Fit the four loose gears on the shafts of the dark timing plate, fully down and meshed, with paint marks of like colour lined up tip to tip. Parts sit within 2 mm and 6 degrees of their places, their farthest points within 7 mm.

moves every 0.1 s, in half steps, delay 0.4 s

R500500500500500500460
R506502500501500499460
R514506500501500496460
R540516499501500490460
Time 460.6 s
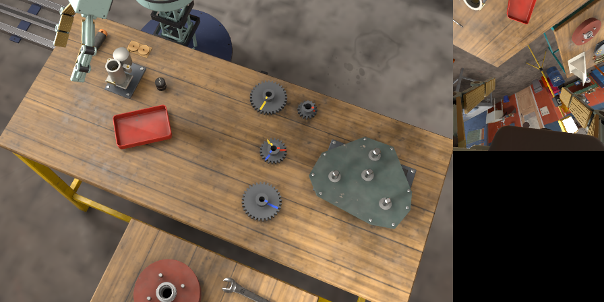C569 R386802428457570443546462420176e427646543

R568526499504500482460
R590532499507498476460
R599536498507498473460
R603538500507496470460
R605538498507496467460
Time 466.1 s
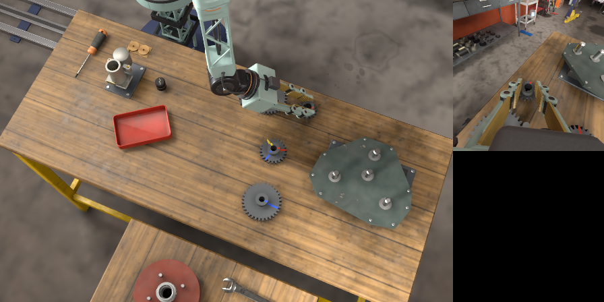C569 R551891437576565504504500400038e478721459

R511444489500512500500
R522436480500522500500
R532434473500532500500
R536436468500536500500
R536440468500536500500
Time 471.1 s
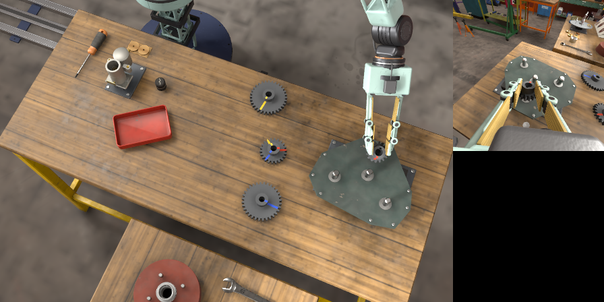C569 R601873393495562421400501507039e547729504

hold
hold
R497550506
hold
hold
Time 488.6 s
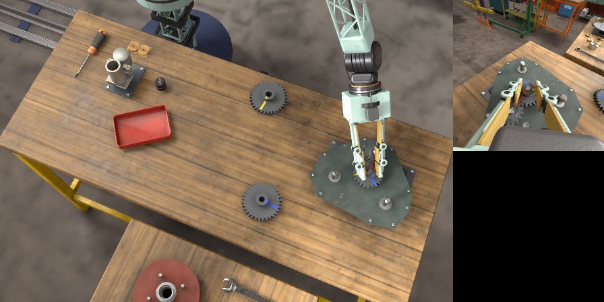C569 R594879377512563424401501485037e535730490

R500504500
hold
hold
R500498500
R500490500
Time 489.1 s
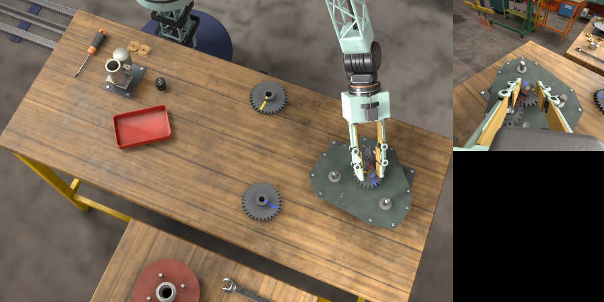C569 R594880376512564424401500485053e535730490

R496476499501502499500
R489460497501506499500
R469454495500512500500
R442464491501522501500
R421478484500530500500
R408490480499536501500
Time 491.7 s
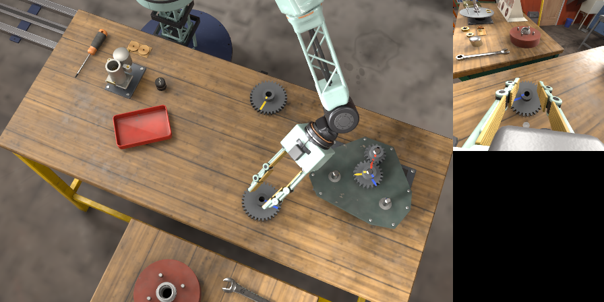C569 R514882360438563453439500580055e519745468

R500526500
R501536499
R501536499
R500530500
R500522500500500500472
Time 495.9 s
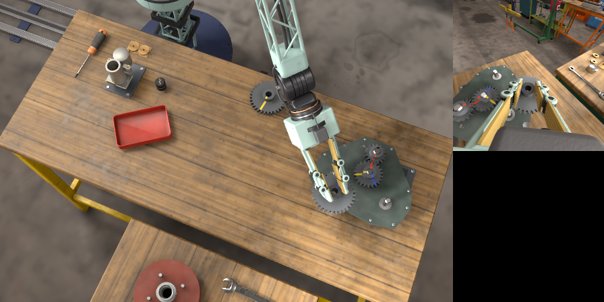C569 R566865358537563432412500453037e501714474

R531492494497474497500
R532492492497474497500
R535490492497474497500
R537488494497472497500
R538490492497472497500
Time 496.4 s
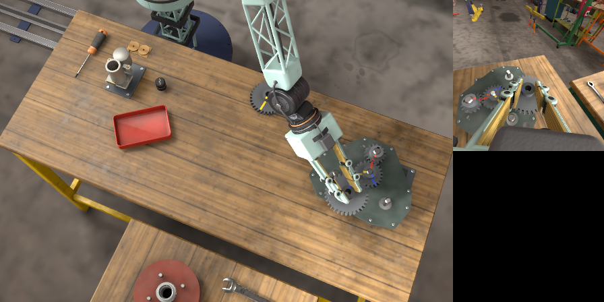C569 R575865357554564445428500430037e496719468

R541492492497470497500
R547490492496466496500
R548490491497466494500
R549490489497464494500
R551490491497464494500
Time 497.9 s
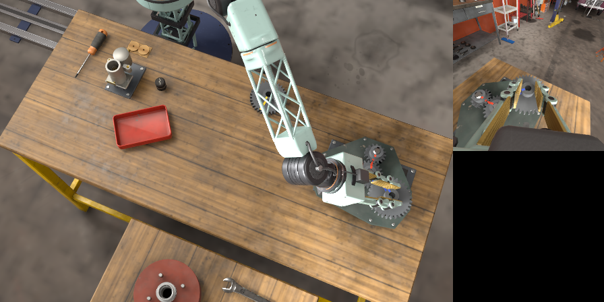C569 R604865353578563498497500400037e496756450

R497494500
R497500500
R497510500
R499514501
R499514501
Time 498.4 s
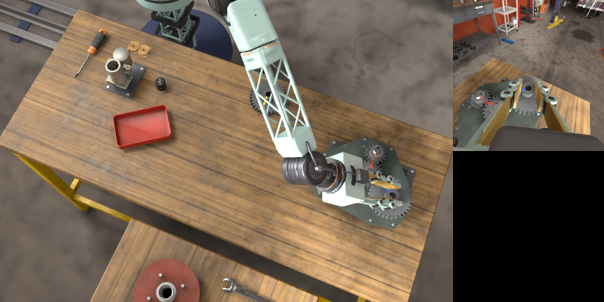C569 R604865353578563498497500400037e496756450

R499514501
R497514500
R497516500
R497516500
R497522500
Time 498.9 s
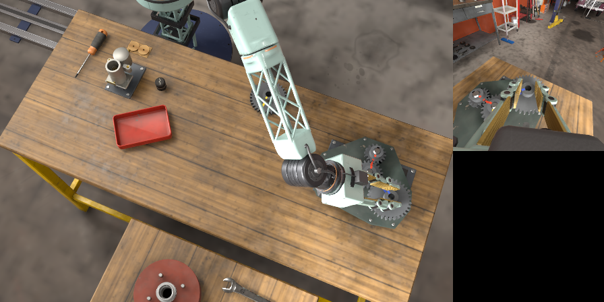C569 R604869353578563498497500400037e496759449

R497520500
R494514500
R496514499
R496512499
R497506500
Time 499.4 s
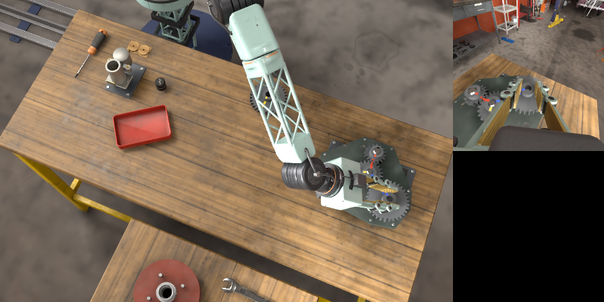C569 R605876353578562498497501400037e497764448

R496500499
hold
hold
R497502500500500500517
hold
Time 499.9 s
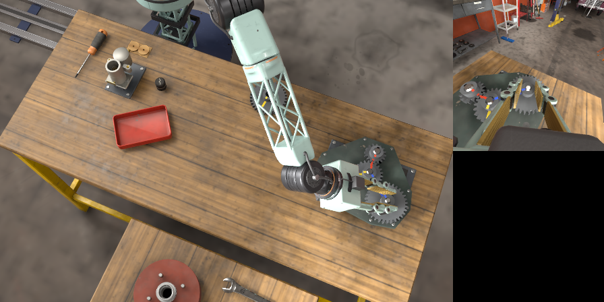C569 R605879353578562498497500400037e497766448

hold
hold
R499504501
hold
R501500501
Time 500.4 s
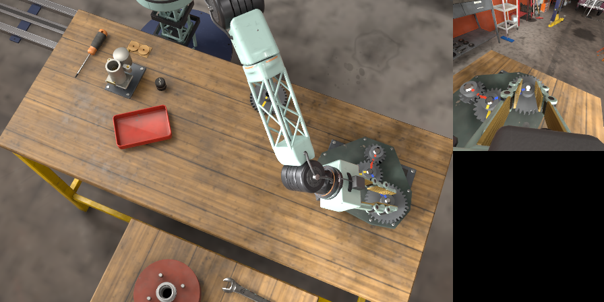C569 R604879353578563498497500400041e497766448

R500490500
R497478503500502500500
R490462510500504500500
R482456521500510500500
R471466536500516500500
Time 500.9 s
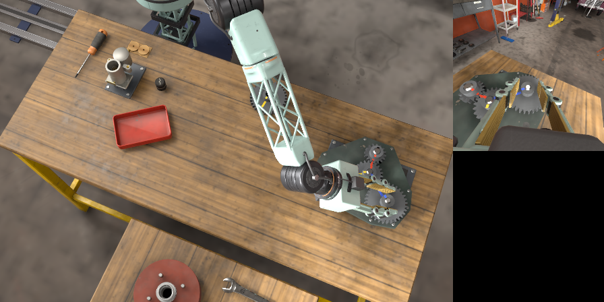C569 R604879353578563498497500400055e497766448

R461476549501520501500
R454486556501524504500
R449492562501528504500
R447500566503528506500
R449502564504526504500
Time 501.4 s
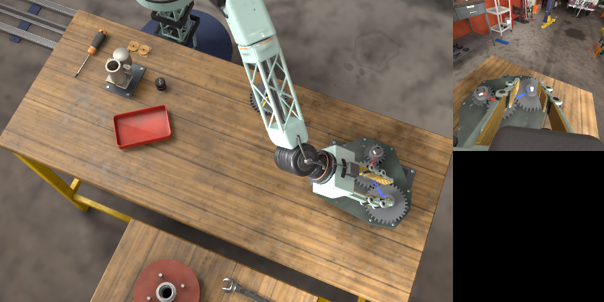C569 R598870360578561488485500401055e494744454

R454502562504524504500
R456502560503524506500
R456502560503524506500
R454502559503526503500
R453502560503526503500
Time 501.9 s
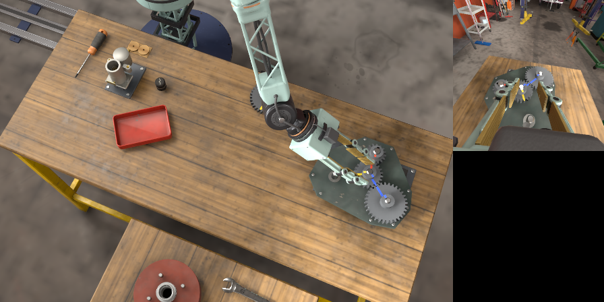C569 R585869375572562469461500408055e493724464

R453502563503528503500
R450500563503530503500
R446502567503532503500
R442500572501534504500
R439502575501538504500
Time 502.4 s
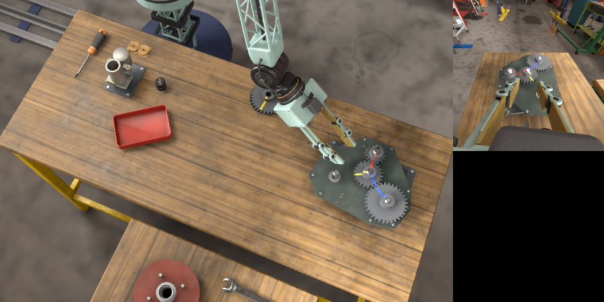C569 R570869393561563451437501422055e496708476

R439502575501540504500
R439502575501538504500
R439506575500538503500
R438514573500540503500
R438524573500540503500
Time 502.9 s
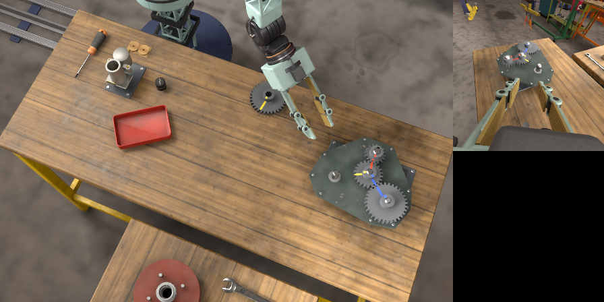C569 R553869413542564436416501446055e503699488

R438532573500540503500
R440536570501540504500
R443538570501540504500
R449532564500536503500
R460526550500528503500
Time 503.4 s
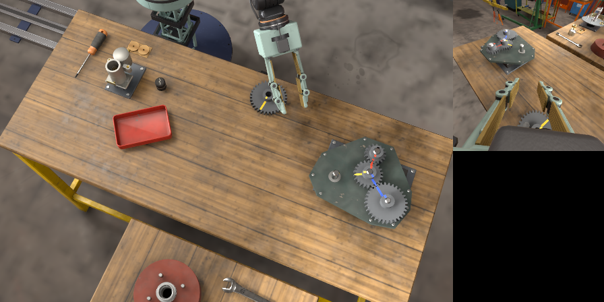C569 R537872432521565427404502474055e514699497

R474520533500522503500
R486512517500514503500
R499508507
hold
hold
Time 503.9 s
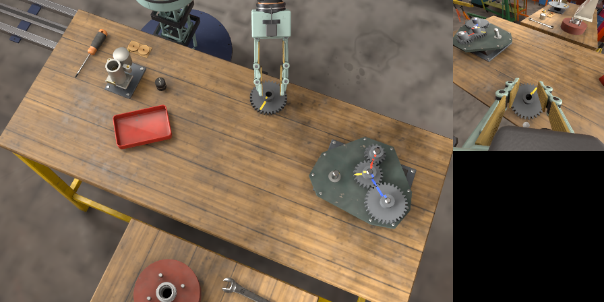C569 R522881449498566425400501504055e532707505

R501500499
hold
R501506499
R503518500
R503528500
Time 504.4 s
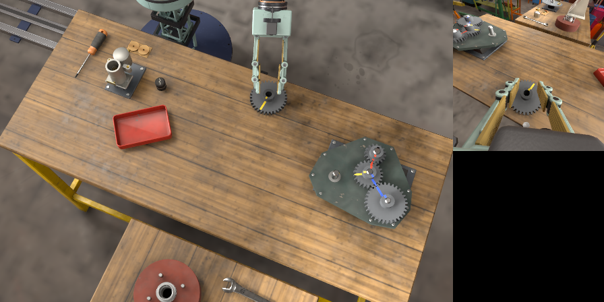C569 R521882450495566425400500507055e534708507

R503536500
R500534500
R500528500
R500516500500500500472
R501510501
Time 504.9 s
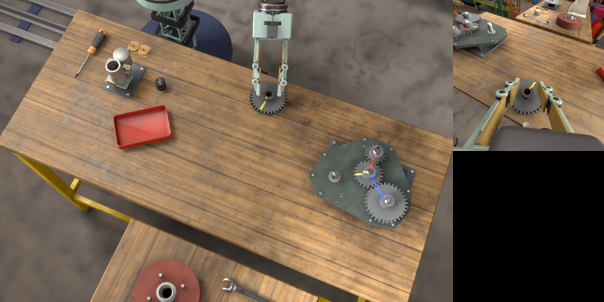C569 R522886450495566425400500507055e536712505

hold
hold
hold
hold
hold
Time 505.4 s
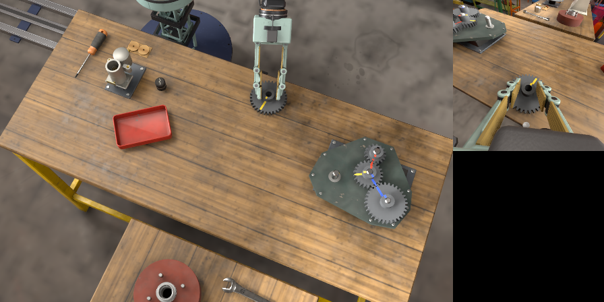C569 R522892450495566425400500507042e539719503

R500492500
R501482499
R504458493500494500500
R510438484499486499500
R515426476499476499500
R521426464500468500500
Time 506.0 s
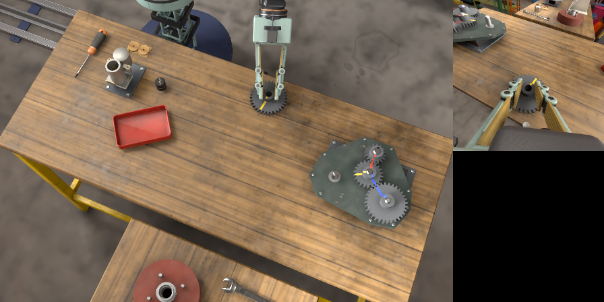C569 R522891450495566425400500507037e539718503

R525428457500466500500
R526432453497464500500
R525440454497462500500
R525452454497462500500
R526466453496462499500
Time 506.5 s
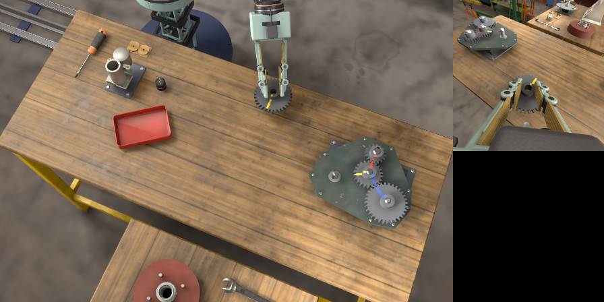C569 R525878445508567426401500490037e524703502

R528480454497462497500
R526490453499462499500
R523492453497462500500
R525490454496462499500
R526492453496462499500
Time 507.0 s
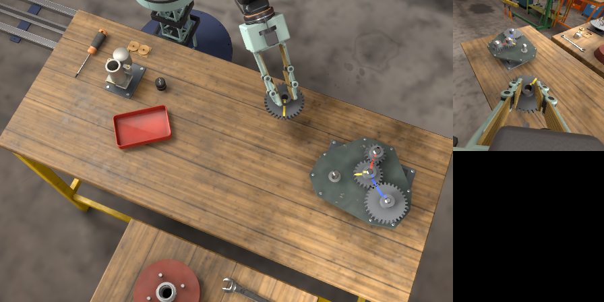C569 R533865432533567433410500456037e501690495

R525492452496462499500
R525492452496464499500
R525492454496466499500
R525490454496466499500
R526490453496466496500
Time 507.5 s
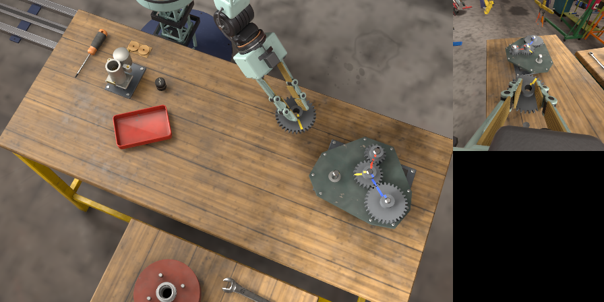C569 R542865418556567452435501424037e481693482

R526492453496466496500
R526492453494468497500
R526492453494468497500
R528490451496468496500
R529494450496466496500
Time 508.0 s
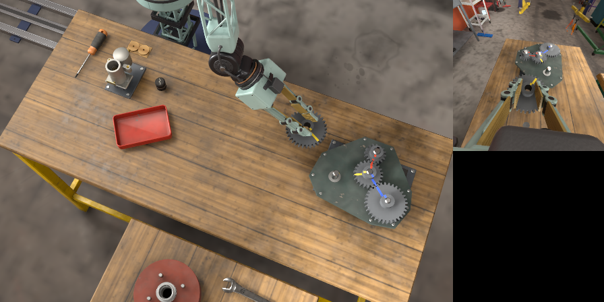C569 R549865406570567475465502406037e473701472

R532492450494466494500
R532492450493468493500
R530494451494470494500
R530494451494470494500
R530494451496470493500
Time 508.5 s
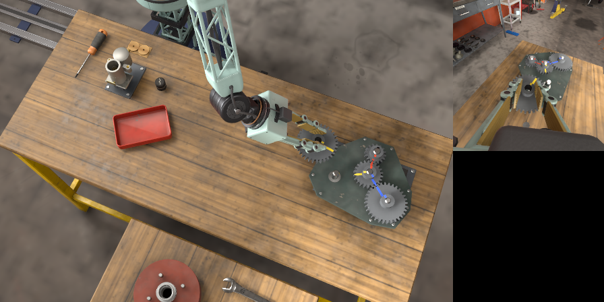C569 R556864394573568502501503400037e473716460

R530494454496470493500
R526496459496476493500
R522494469496482493500
R514492480497490492500
R507494490497496494500
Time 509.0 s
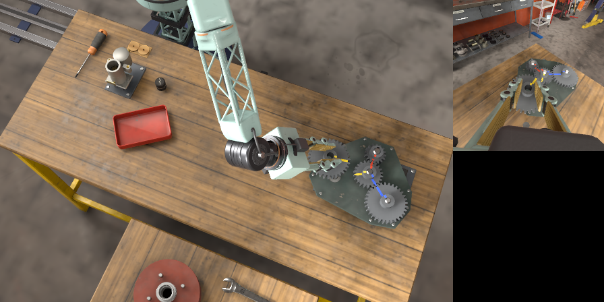C569 R563864382569568525531503405037e476735451

hold
R499492499
hold
hold
R500504500
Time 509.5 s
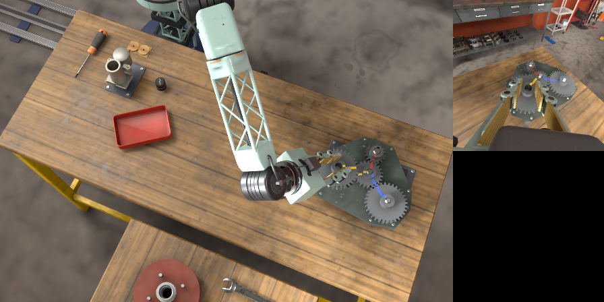C569 R568865375566566536548500412037e480754444

R499512499
R499516499
R497514500
R499514499
R499514499
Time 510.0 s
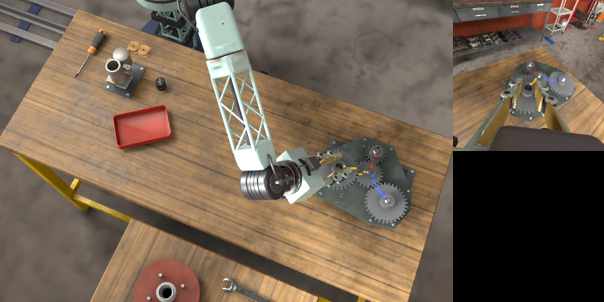C569 R568865375566567535547500412037e480754445

R500514500
R499516501
R499522499
R499520499
R499518499
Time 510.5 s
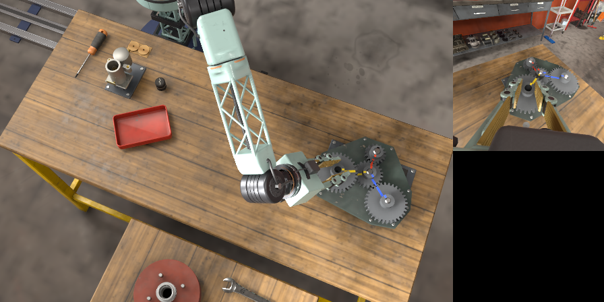C569 R568871375566566536548500412037e481760443

R499514499
R499508499
R499504499
R499500499
hold
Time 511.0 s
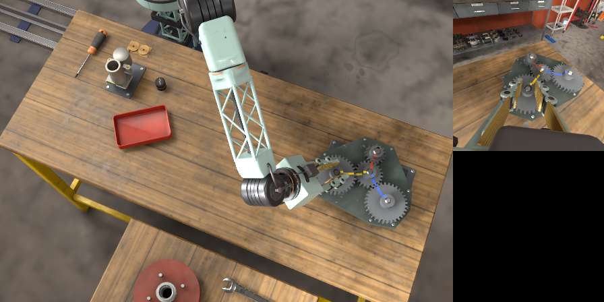C569 R568878375566566536548500412037e481764442

hold
R500504500500500500517
hold
hold
hold
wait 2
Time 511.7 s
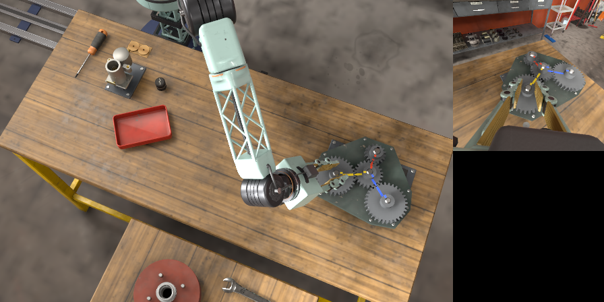C569 R568879375566566536548500412037e481764442

R500494500
R500482500
R496462499
R489442495
R476428488
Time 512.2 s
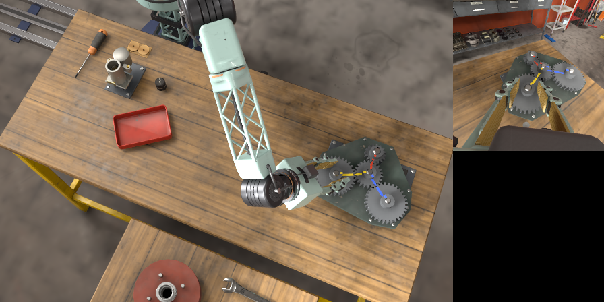C569 R569880375566566535547500412055e481765442

R459422479
R444426471
R436434466
R446452470
R460468478
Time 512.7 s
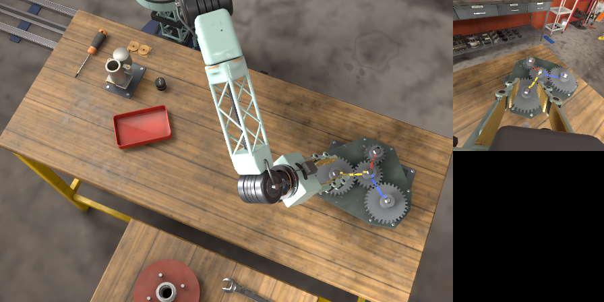C569 R566868373566566535547499412055e479757443

R477484489
hold
hold
hold
hold
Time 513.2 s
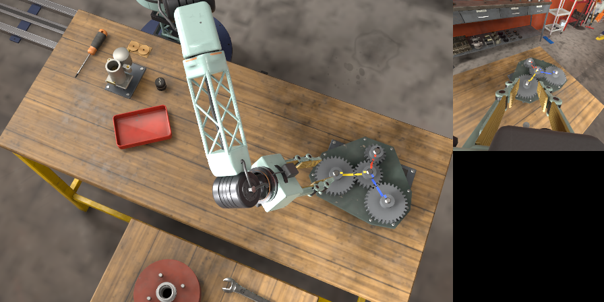C569 R551852365566566535547499412055e469752442

hold
hold
hold
hold
hold
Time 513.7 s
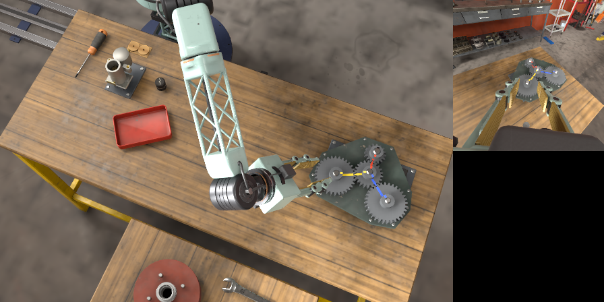C569 R551852365566566535547500412055e469752442

hold
hold
hold
hold
hold
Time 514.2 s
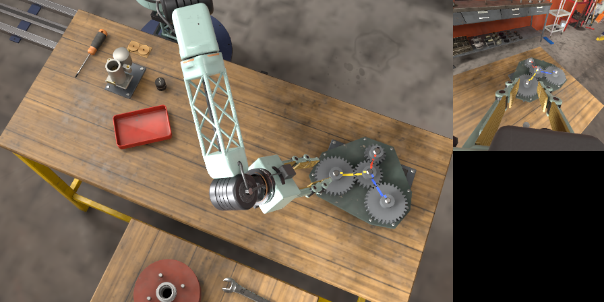C569 R551852365566566535547500412055e469752442

done
